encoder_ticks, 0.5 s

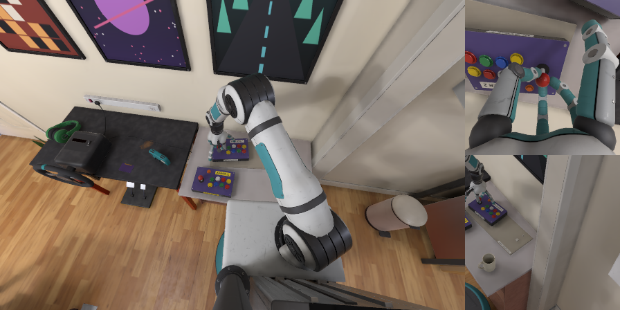R joints -31 59 88 0 33 -16, 550 301 85, -1 0 -100, 68 73 -1, 20, tips 0 -17 145, 90 -29 145, 12 14 146, -10 16 146, -90 -29 144. Torso joints 696. Camera 7 193 970, 48 3 -87, 6 -100 0
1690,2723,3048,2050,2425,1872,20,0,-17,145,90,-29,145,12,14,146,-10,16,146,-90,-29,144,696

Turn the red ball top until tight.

1692,2725,3049,2051,2420,2562,5,0,6,130,90,-29,145,-5,-3,132,3,-5,131,-90,-29,145,696
